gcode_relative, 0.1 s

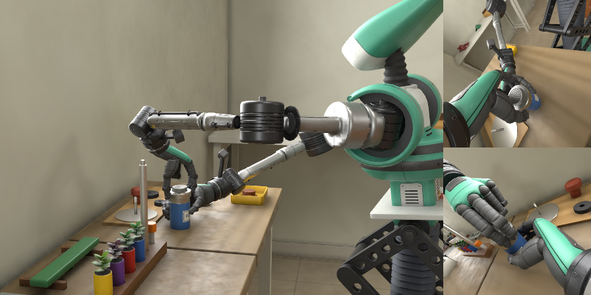R 537 297 908, -24 94 -25, 97 25 0, 47, tips 15 17 124, 22 78 125, 5 79 125, -12 79 121, -28 75 109. L 537 302 960, 0 1 -100, 25 97 1, 67, tips 15 -6 124, 24 -88 126, 7 -87 126, -10 -40 62, -22 -40 56. Base. Camera -210 1548 1364, 44 -88 -19, -89 -45 0

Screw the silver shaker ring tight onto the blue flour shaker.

T1 G91 G1 X0.0 Y0.0 Z0.0 A0.0 B0.0 C0.0 S31.9
T2 G91 G1 X0.2 Y0.0 Z-0.5 A0.0 B0.0 C11.6 S67.0
